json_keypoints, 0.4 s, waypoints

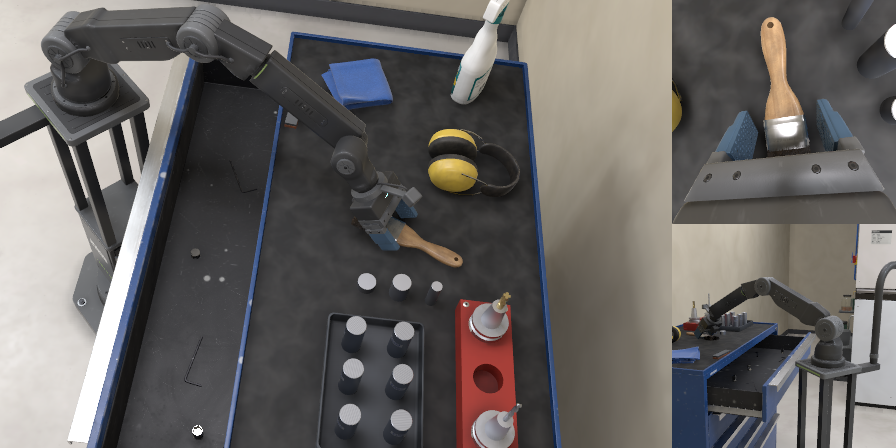R 648 285 934, 62 25 -74, 38 -93 0, 74. Camera 1051 -367 2084, -35 41 -84, 65 76 10
{"arm": {"points": [573.9, 255.1, 1023.7, 630.1, 328.9, 934.3, 665.8, 242.0, 934.3]}}

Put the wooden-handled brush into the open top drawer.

{"arm": {"points": [574.5, 255.5, 1024.5, 639.8, 305.2, 934.4, 655.9, 265.8, 934.3]}}
